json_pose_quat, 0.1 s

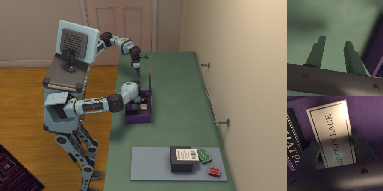R 493 31 23, 14 0 -99, 2 -100 0, 56. L 486 294 143, 13 -2 -99, 3 -100 2, 34. Base. Camera 543 -1541 1435, -1 77 -64, 100 0 -1
{"right": {"position": [0.493, 0.031, 0.023], "rotation": [0.001, -0.997, -0.010, -0.071], "gripper": 0.056}, "left": {"position": [0.486, 0.294, 0.143], "rotation": [0.009, 0.998, 0.014, 0.063], "gripper": 0.034}, "base": [0.000, 0.000, 0.000]}

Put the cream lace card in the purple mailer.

{"right": {"position": [0.493, 0.030, 0.017], "gripper": 0.052}}
